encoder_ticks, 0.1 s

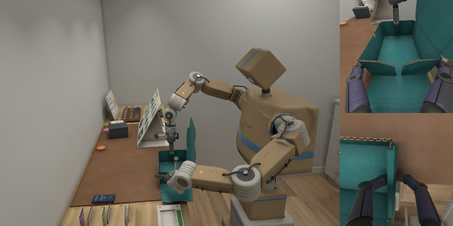R joints 115 5 -125 79 -56 30 -102, 458 -118 30, 0 9 -100, -3 -100 -9, 2, tips 0 -15 144, 0 4 142. L joints 68 37 -69 75 -52 35 130, 465 90 47, -1 -91 -41, -100 1 0, 126, tips 0 91 135, 0 -81 144. Torso joints 462. Base. Camera 560 1185 693, -7 -95 -30, -100 8 -3
3358,2107,624,2942,1409,2391,887,2,0,-15,144,0,4,142,2823,2468,1263,2900,1453,2445,3523,126,0,91,135,0,-81,144,462,0,0,2048

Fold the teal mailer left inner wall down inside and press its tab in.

3358,2132,638,2968,1421,2375,894,0,0,8,132,0,-26,124,2822,2469,1264,2903,1453,2443,3524,126,0,91,135,0,-81,144,462,0,0,2048
